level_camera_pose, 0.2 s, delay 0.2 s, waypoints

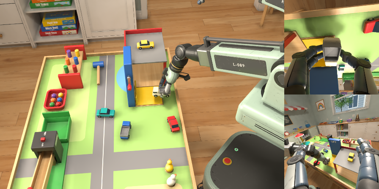R 176 636 1210, -81 13 -58, -56 13 82, 126, tips 0 -75 146, 12 74 147, -12 74 147. L 52 980 977, -36 93 0, -8 -3 -100, 34, tips 0 26 145, 12 -26 146, -12 -26 146. Camera 1681, -3 71 70, 100 4 0
R544659553419513442444513582126t500500500i500500500m500500500 L513745494464593500492497400034t500500500i500500500m500500500

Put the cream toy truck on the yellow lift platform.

L518747502465593496505498400020t500481494i500515496m500516495
